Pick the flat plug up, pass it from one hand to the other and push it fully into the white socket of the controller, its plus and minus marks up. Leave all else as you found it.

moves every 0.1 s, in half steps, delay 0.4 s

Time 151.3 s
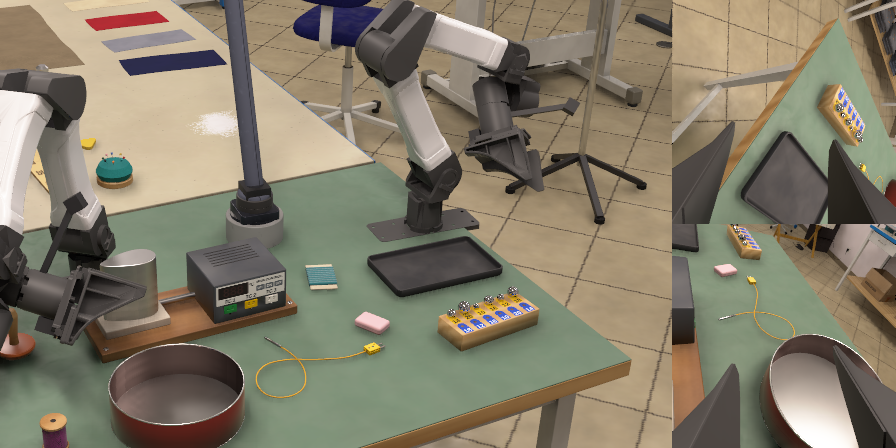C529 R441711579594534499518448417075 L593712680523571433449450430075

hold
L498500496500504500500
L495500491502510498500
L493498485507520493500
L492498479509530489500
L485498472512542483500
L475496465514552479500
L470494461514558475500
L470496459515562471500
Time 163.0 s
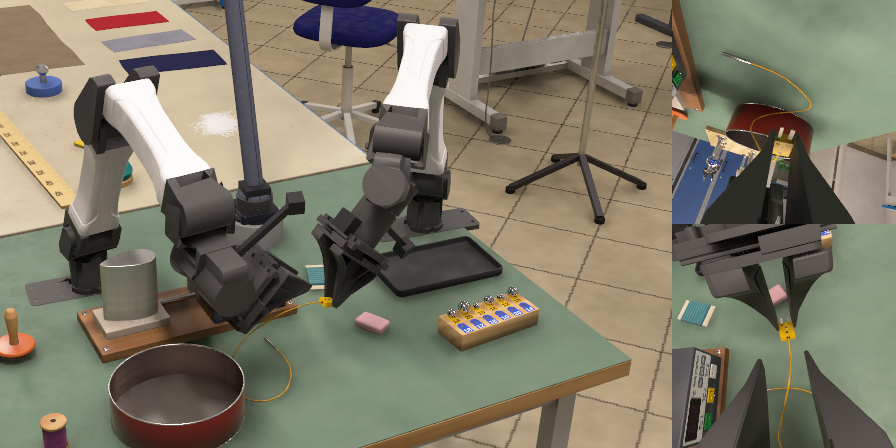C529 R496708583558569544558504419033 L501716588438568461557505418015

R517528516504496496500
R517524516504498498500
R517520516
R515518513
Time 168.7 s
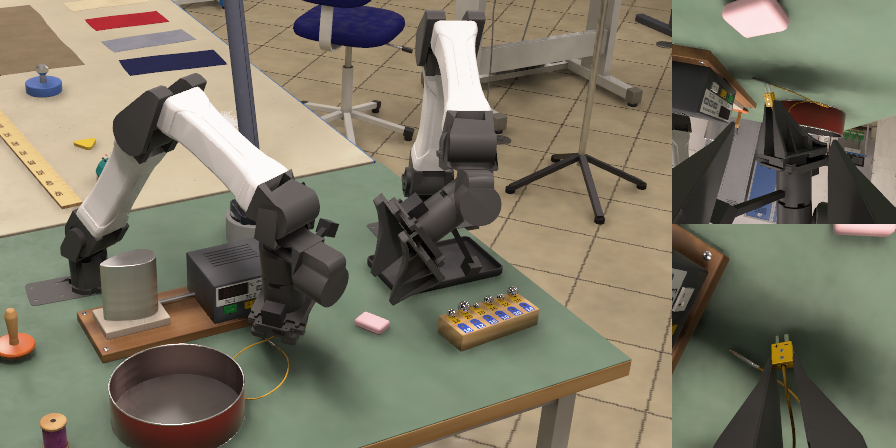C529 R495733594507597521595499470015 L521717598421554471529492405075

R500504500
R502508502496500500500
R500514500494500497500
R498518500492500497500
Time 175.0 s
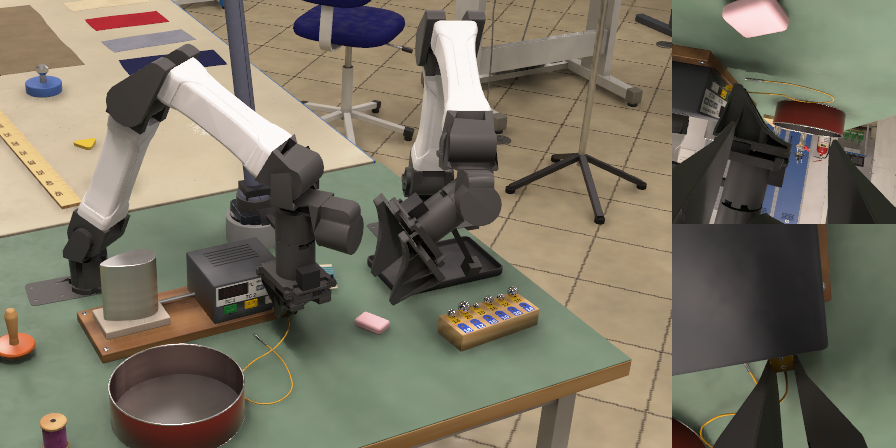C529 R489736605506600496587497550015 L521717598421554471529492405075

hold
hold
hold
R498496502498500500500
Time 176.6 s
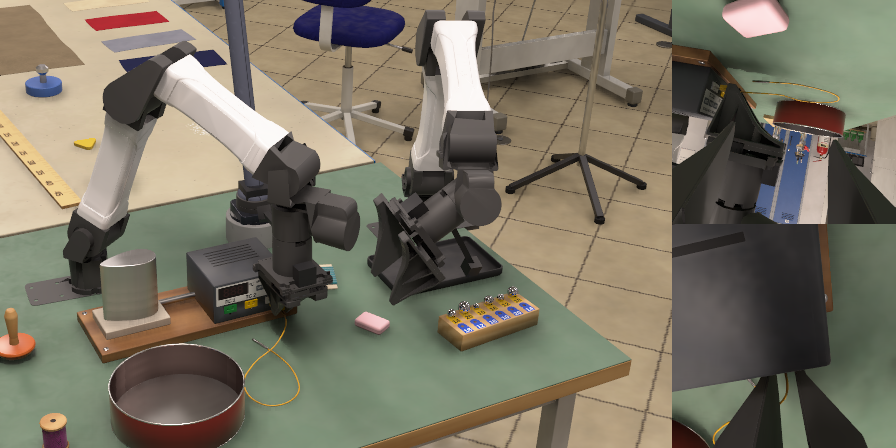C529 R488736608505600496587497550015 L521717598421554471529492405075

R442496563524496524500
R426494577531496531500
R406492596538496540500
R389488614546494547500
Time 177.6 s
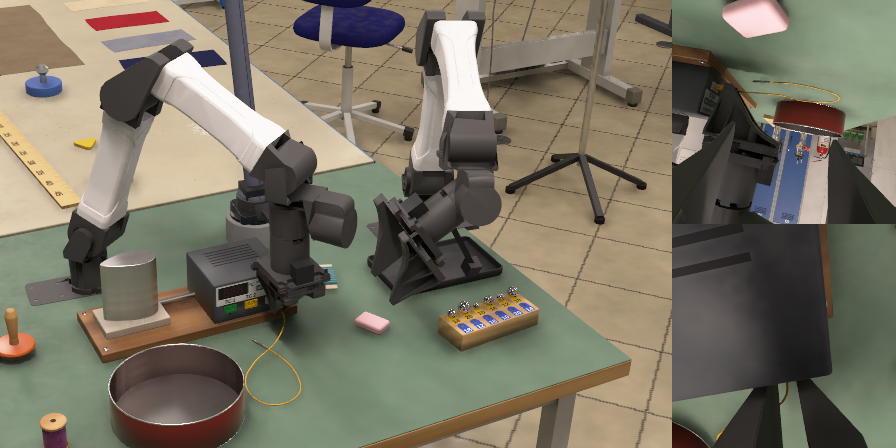C529 R487736610506600497587496550015 L521717598421554471529492405075

hold
R346470644564494570500
R368478620553494559500
R395486592542494548500
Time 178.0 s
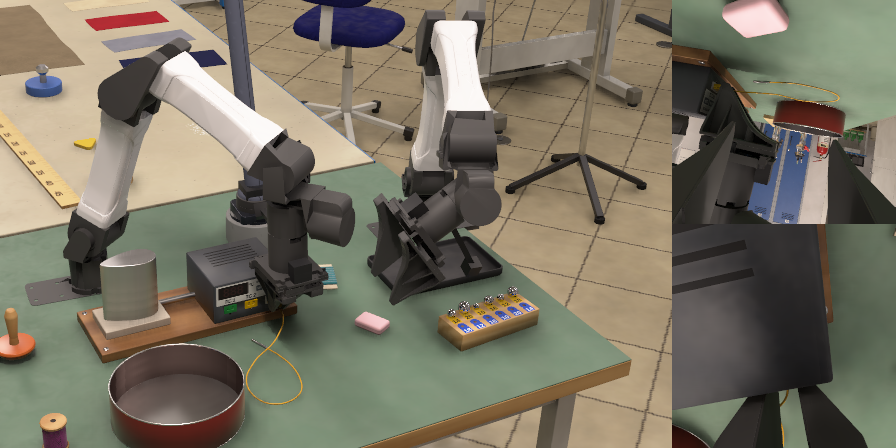C529 R486736611506600498587496549015 L521717598421554471529492405075

R421490567531494537500
R446494541520496524500
R470494517509498513500
R494494495500498504500
R512494475490500495500
R530490461483500488500
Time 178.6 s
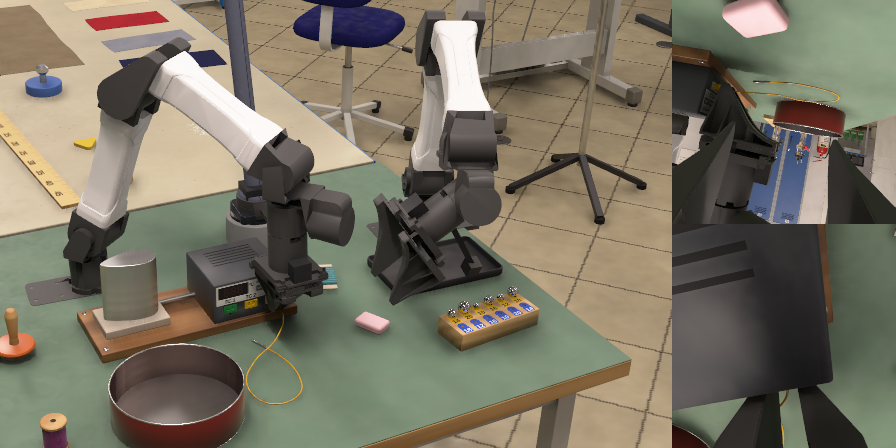C529 R486736610507600496587496549015 L521717598421554471529492405075

R532488461483500488500
hold
R532488463483500486500
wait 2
R515494485491498493490
R502496504498496500517
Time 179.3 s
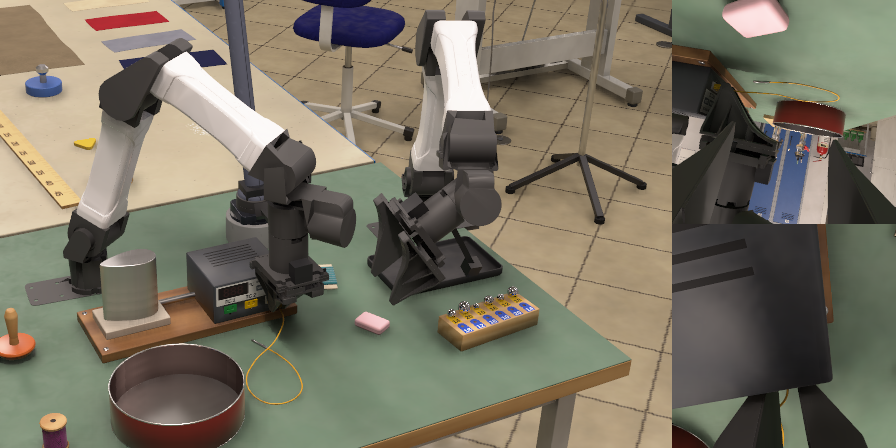C529 R487736609506600495587497548015 L521717598421554471529492405075

R499498506500498500500
R500498502498498500500
hold
R502496498
R504490496496498498500
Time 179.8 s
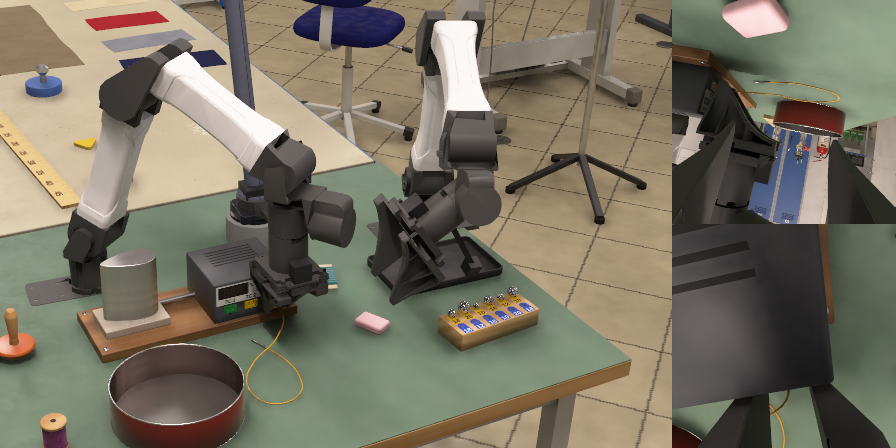C529 R486736610505600497587497549032 L521717598421554471529492405075

R507480495494498495500
R509464489492498495500
R509446489491498493500
R509428485489498493500
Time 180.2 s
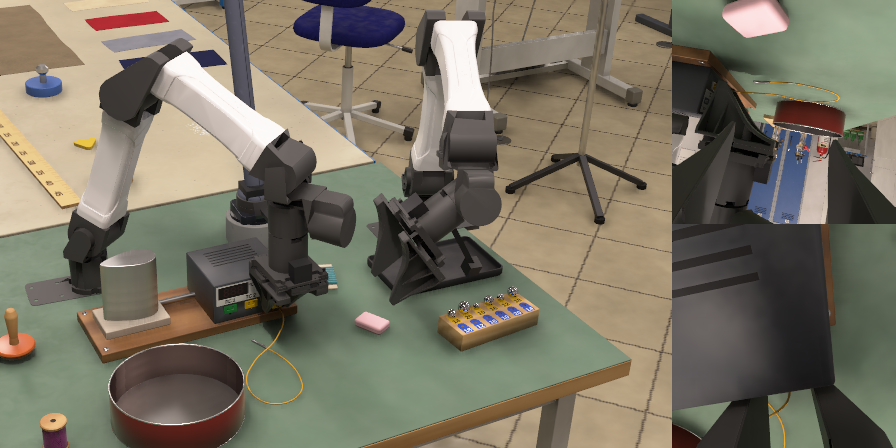C529 R486736610505600496587498549032 L521717598421554471529492405075

R508414483485498491500
R510410479483498490500
R508414481483500490500
R507430485487500493500
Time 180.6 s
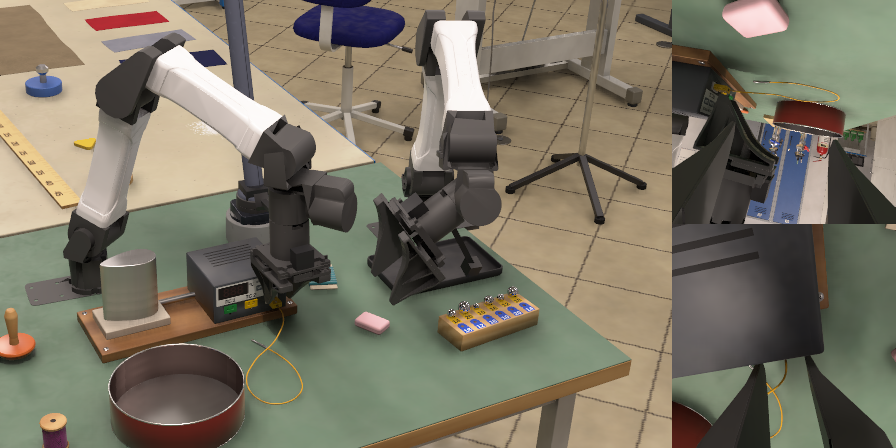C529 R487729608508599491587498550032 L521717598421554471529492405075

R505450490491500493500
R503472494
hold
R502492502
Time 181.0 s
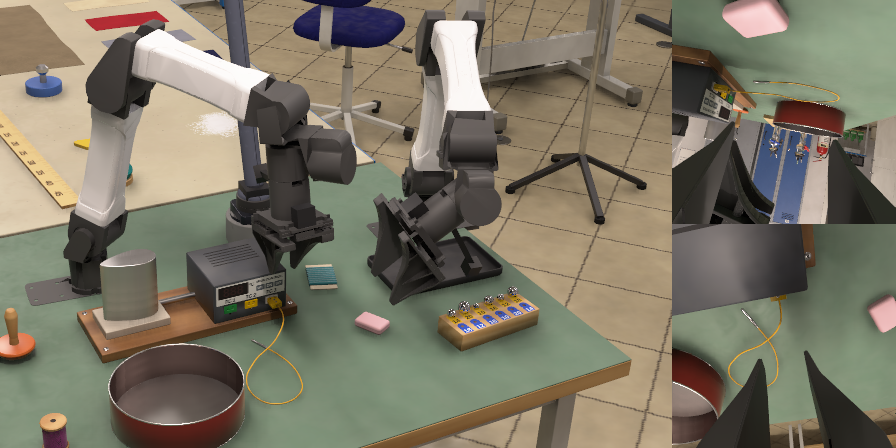C529 R489714604513597482586498550032 L521717598421554471529492405075

hold
hold
hold
hold
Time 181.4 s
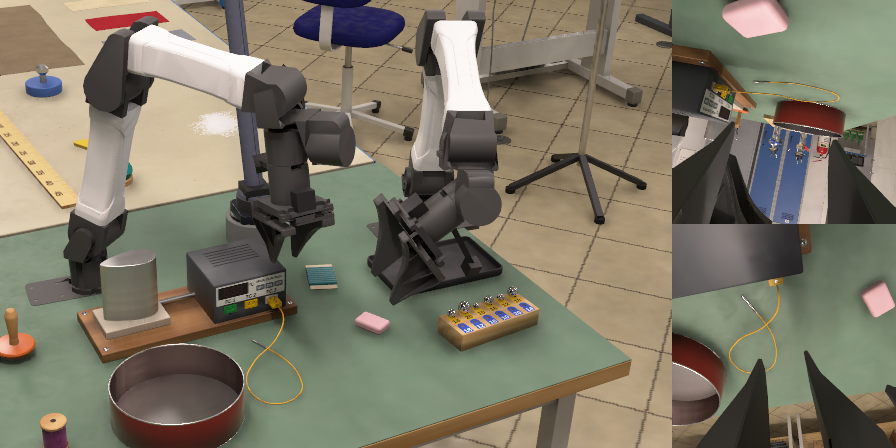C529 R489710603515597479587498550032 L521717598421554471529492405075

hold
hold
hold
hold
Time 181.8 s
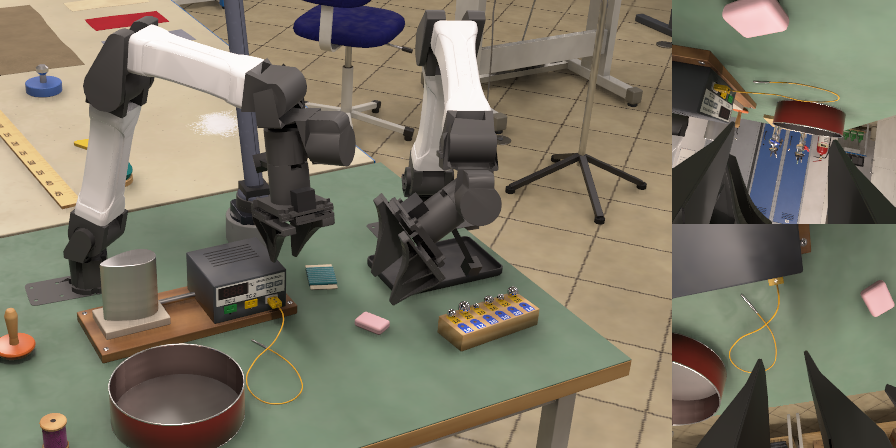C529 R489710603515597479586497550032 L521717598421554471529492405075

hold
hold
hold
hold
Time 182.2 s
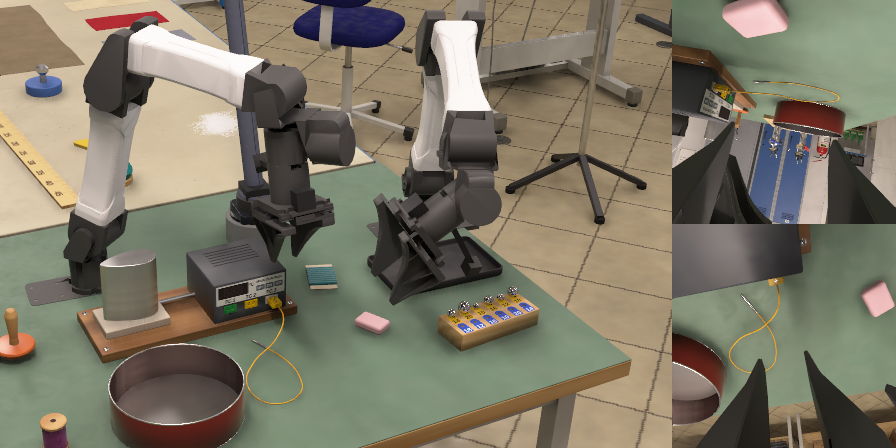C529 R489710603515597479586497550032 L521717598421554471529492405075

done
